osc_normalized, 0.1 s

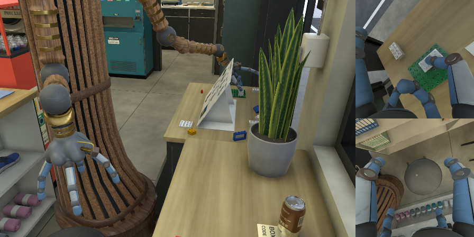R 444 -501 898, 12 0 -99, -70 -71 -8, 195, tips 0 -110 179, 109 0 179, 0 109 179, -109 0 179. L 473 839 801, 55 18 -81, 36 -93 3, 82, tips 0 51 178, 140 0 161, 0 -50 179, 26 0 113. Base. Camera 1065 -957 1487, -46 77 -45, 86 52 0

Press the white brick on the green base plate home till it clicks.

[0.000, 0.000, 0.000, 0.000, 0.000, 0.000, -1.00, 0.000, 0.000, 0.000, 0.000, 0.000, 0.000, 0.000, 0.000, 0.000, 0.000, 0.000, 0.000, 0.002, -0.002, 0.001, 0.000, 0.000, 0.000, 0.32, 0.000, -0.009, 0.003, 0.000, 0.000, 0.000, 0.000, 0.000, 0.000, 0.000, 0.000, 0.000, 0.000, 0.000, 0.000]
